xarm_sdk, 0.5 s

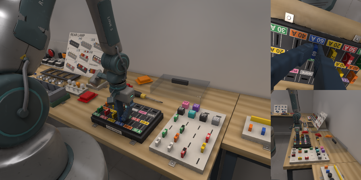R 395 -81 36, 2 4 -100, 37 93 5, 7. Base. Camera -175 -318 504, 84 24 -49, 23 -97 -9
arm.set_servo_cartesian([394.6, -81.1, 36.3, 177.3, 0.3, 158.3])
arm.set_gripper_position(68)
base.move(0.0, 0.0, 0.0)

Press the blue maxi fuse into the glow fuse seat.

arm.set_servo_cartesian([395.3, -80.8, 36.1, 176.7, -0.3, 158.3])
arm.set_gripper_position(173)
base.move(0.1, 0.0, 0.0)
